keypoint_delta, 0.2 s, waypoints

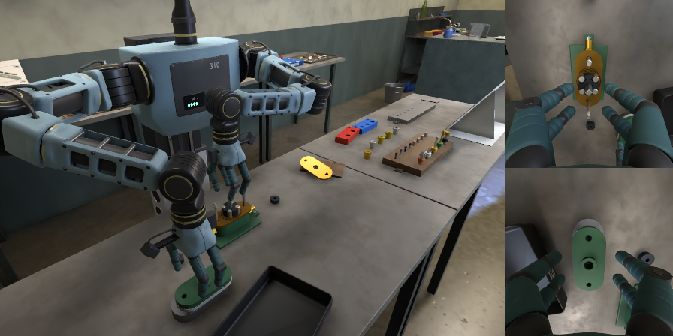R -117 473 423, -1 100 0, -68 0 73, 70, tips 19 -43 131, 19 43 131, -19 43 131, -19 -43 131. L -66 423 649, 0 100 -1, 68 -1 -73, 39, tips 19 28 131, 19 -27 131, -19 -27 131, -19 27 131. Base. Camera 554, -1 49 87, 100 2 0

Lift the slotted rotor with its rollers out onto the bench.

R500500500503500497497500503t500500500i500500500m500500500r500500500 L501532500502500498496498505t500500500i500500500m500500500r500499500 B500500500
